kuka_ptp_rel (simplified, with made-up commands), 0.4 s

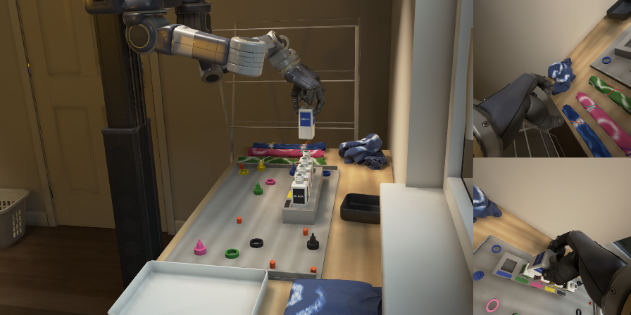R joints 10 79 -93 93 42 -88 91, 495 27 279, -1 0 -100, 99 -10 -1, 39, tips 15 18 124, 24 72 125, 7 72 125, -10 43 55, -22 42 51. L joints 89 49 -72 91 63 -70 -26, 462 425 228, 0 0 -100, -97 26 0, 60, tips 15 -9 124, 24 -84 125, 7 -84 125, -10 -40 66, -22 -39 60. Torso joints 734. Base. Camera 652 -1601 674, -22 92 -32, 97 22 -5

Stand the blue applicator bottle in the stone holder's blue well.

R: PTP_REL {A1 -9.06, A2 -8.09, A3 -5.51, A4 -12.22, A5 -7.57, A6 10.06, A7 1.54}
R: GRIP(24.5)
L: PTP_REL {A1 -0.03, A2 0.02, A3 -0.02, A4 0.18, A5 -0.10, A6 -0.06, A7 0.21}
L: GRIP(60.0)
